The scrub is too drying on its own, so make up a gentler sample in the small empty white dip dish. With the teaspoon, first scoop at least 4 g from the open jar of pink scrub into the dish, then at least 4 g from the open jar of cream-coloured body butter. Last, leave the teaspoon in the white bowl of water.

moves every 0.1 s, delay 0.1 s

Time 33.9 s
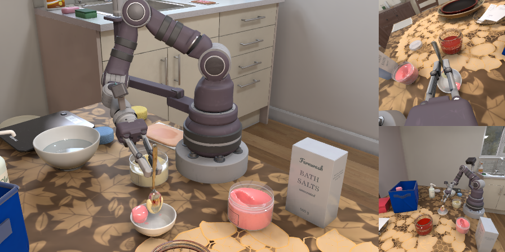C524 R482591407543538418412498453006e472535465

R498505509487517494500
R499504507490514495500
R499503505492510496500
hold
R499501501498503499500
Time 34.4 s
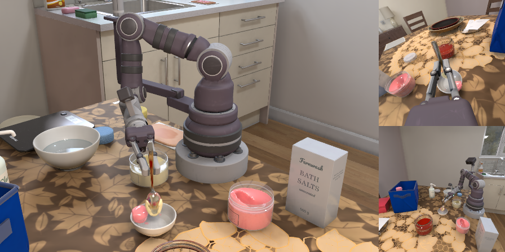C524 R481593410528522406404500472006e468543473

hold
hold
hold
hold
hold
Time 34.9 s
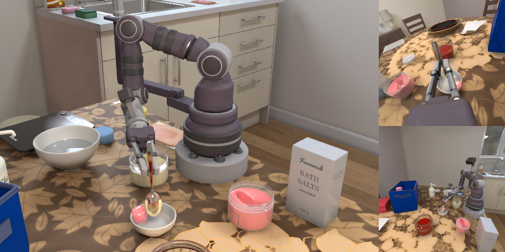C524 R481593410526521406404500473006e468545473

R500504502499500500500
R500509505497500499500
R500514508496500499500
R499516511496500499500e496521504
R500515513497500500500e497518504
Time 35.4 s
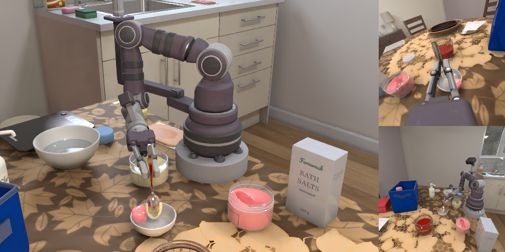C524 R481596412526518405404500473006e467548475

R500512515498500500500
R501508516
R501504515
R502501514
R502498512e501498503
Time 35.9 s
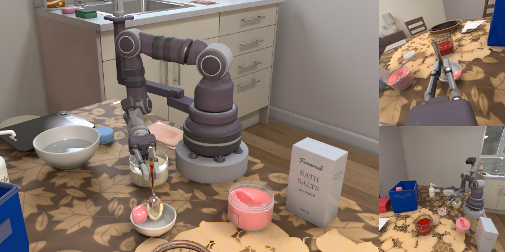C524 R481599417526516405404500474006e467553477

R501496510
R501495509
R501494507
R501493506
R501492504
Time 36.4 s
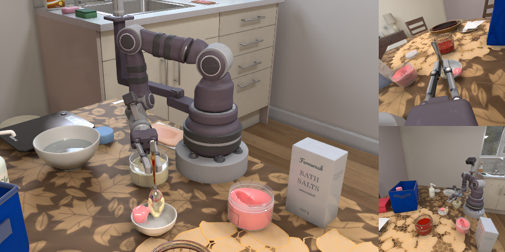C524 R481598421526516405404499474006e468551478

R500491502
R499492499
R499493495
R499495489501500500500
R499496484502500500500
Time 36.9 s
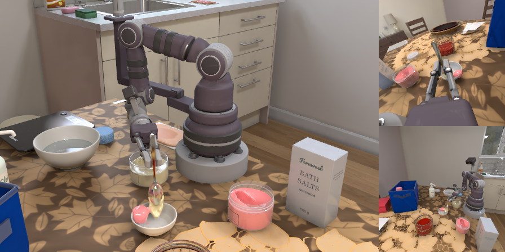C524 R481595421526516405404500473006e468548479

R499496481504500501500
R499494479507500501500
R500491478510499502500
R500488479512497503500
R501486480515495504500
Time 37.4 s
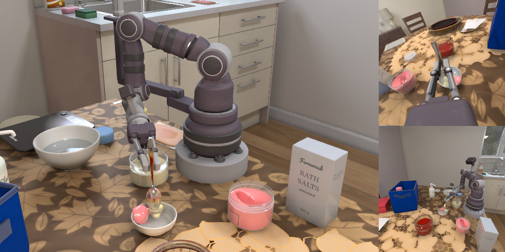C524 R481593413527524407404500473006e468543473

R502486483517492505500
R502488485518489506500
R503490486519487507500
R503491487519486508500
R503492488520486508500
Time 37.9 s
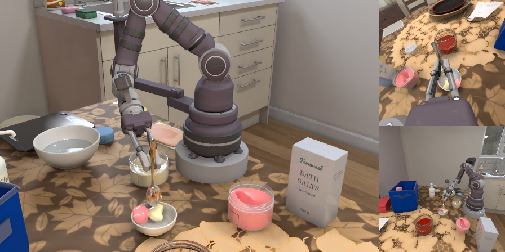C524 R482588407535546419408501461006e476529463

R503493489520486508500
R501494491519487507500
R496494497517489507500
R489494506515492506500
R478495518511495505500
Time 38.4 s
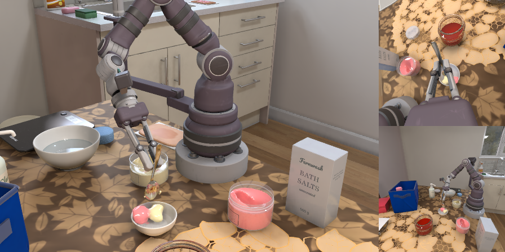C524 R482585404542568440416504446006e483522457

R469495529508498503500
R460495538505501502500
R456495543504502502500
R453496546503503502500
R452496548503503502500
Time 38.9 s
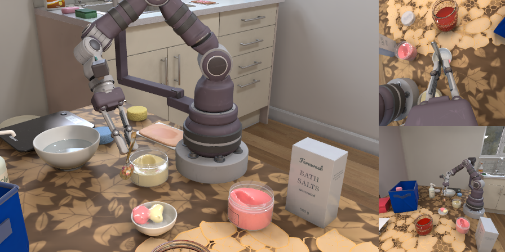C524 R469583416540575448417506445006e482523460

R452496548503503501500
R452496548503503501500
R451496548503503502500
R451496548503503503500
R452496547503504503500
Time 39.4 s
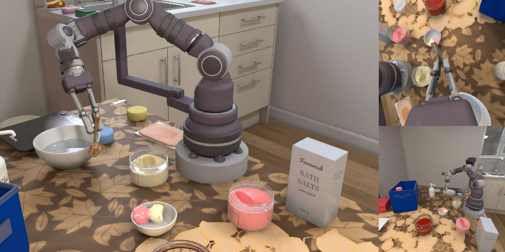C524 R450582434537578450415507448006e473534471

R457496543502505502500
R467496535501504500500
R478497525
R488498513
R495498505
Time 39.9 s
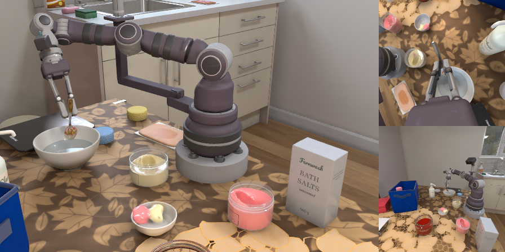C524 R436580448533581451413507452006e467550473

hold
hold
hold
hold
R499504501504500502500e502493506
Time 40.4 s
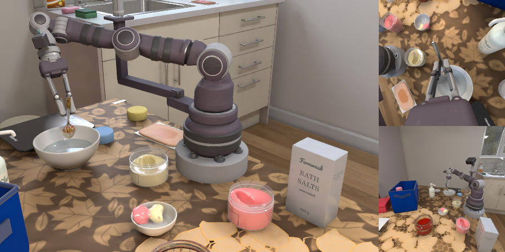C524 R435580449533580451413507452006e466552470

R499509501508500504500e504487509
R499515502513500506500e506479510
R499520503517500507500e507476505
R499526506519500508500
R498530508519501509500
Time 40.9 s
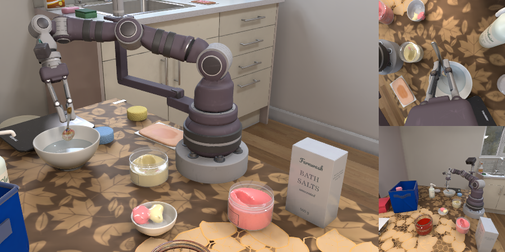C524 R435585449528588463412508452006e467547472

R496533511518501508500
R495535513516501508500
R495534513513500506500
R495531512510500505500
R497525509507500503500
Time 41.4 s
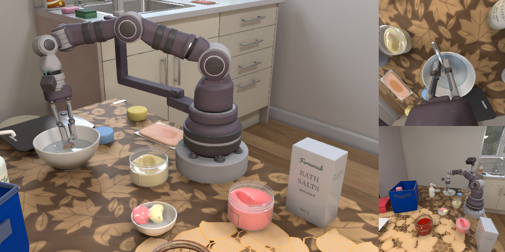C524 R433598453519597483411509455006e468542467

R497519506
R499514503
R499509502501500501514
hold
R500502501
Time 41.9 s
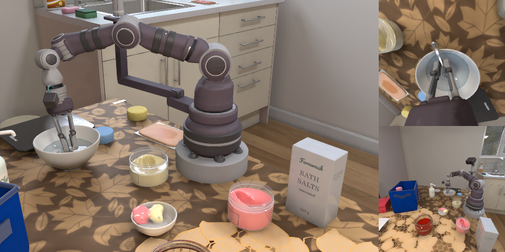C524 R432605455516598488411509455010e467544465

hold
hold
hold
hold
hold
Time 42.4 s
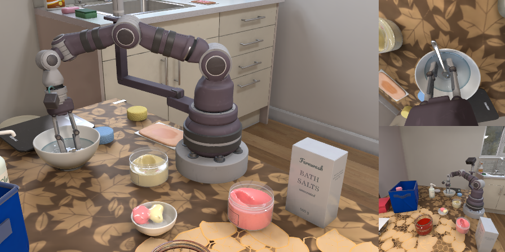C524 R432605455516598488411509455020e467544465

R500493500
R499486500
R498476500500500502500
R497470500500500505514
R495465499500500510500
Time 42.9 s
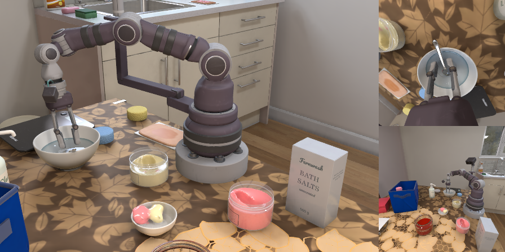C524 R432600455515598488411508455020e468543465

R494463499500500515526
R492463499500501519500
R491463499500501522527e524467479
R490465499499501522500
R491467499499501521511
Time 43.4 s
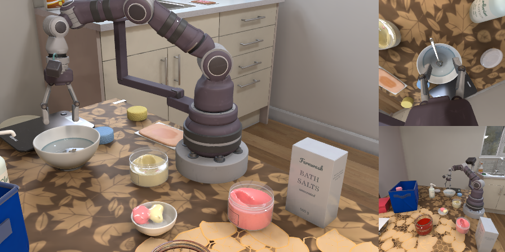C524 R429585455490599488411486456057e476529459

R493473499499501517500
R495480500500501513500
hold
R498495500
R499498500
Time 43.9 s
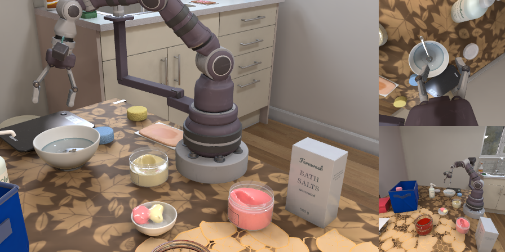C524 R427577455474596488415471457060e482523456

hold
hold
hold
hold
hold
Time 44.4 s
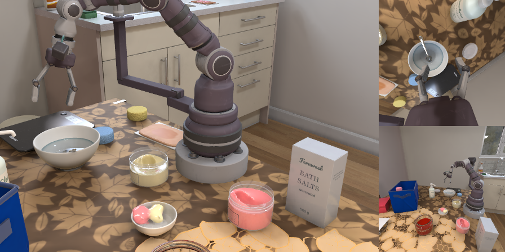C524 R427577455474596488415471457060e482523456

hold
hold
hold
hold
hold
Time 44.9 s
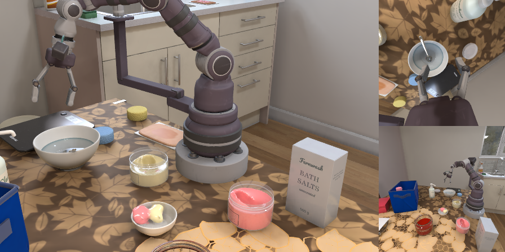C524 R427577455474596488415471457060e482523456

hold
hold
hold
hold
hold
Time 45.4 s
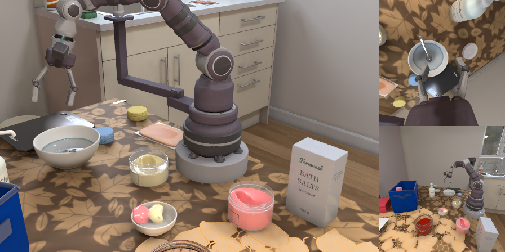C524 R427577455474596488415471457060e482523456

done
